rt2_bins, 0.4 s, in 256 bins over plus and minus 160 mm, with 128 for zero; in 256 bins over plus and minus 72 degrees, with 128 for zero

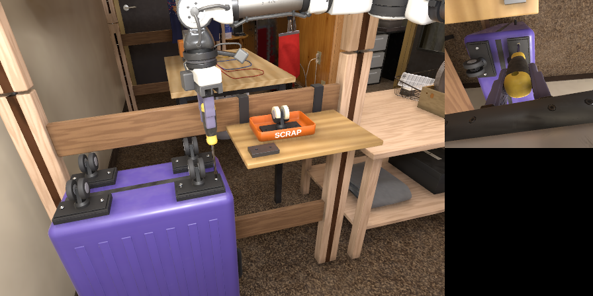R 809 -182 848, -1 0 -100, -63 78 0, 32. Base. Camera 568 364 1101, 32 -82 -48, -94 -32 -7

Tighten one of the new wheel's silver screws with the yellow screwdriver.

0 125 130 130 129 128 215 200 128 128 128
